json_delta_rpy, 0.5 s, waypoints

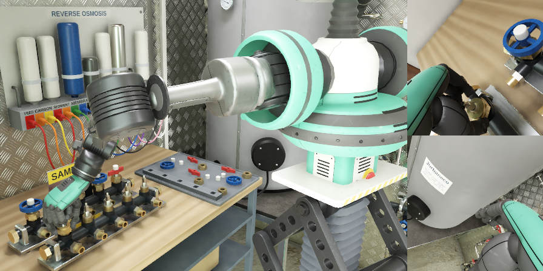R 264 -355 486, -1 0 -100, 88 -48 -1, 96, tips 15 -12 123, 21 106 124, 4 106 125, -13 107 122, -28 104 102. L 342 556 83, -1 0 -100, 5 -100 0, 14, tips 16 -26 124, 15 -67 125, 6 -44 67, -10 -40 60, -21 -40 54. Base. Camera -505 753 597, 77 -56 -32, -58 -81 1

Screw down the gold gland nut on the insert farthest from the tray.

{"right": {"position": {"x": 0.4, "y": 0.3, "z": 0.0}}, "left": {"position": {"x": 0.3, "y": 0.0, "z": -1.1}, "rotation": {"roll": -0.3, "pitch": -0.3, "yaw": -63.9}, "grip": 0.00, "thumb": {"thumb_x": 0.0, "thumb_y": -18.0, "thumb_z": -5.0}, "index": {"index_x": 3.0, "index_y": 19.0, "index_z": -6.0}, "middle": {"middle_x": 0.0, "middle_y": -1.0, "middle_z": -5.0}, "ring": {"ring_x": 0.0, "ring_y": -1.0, "ring_z": -3.0}, "little": {"little_x": -0.3, "little_y": -0.9, "little_z": -2.6}}, "base": {"forward": 0.1, "left": 0.0, "turn_left": 0.0}}
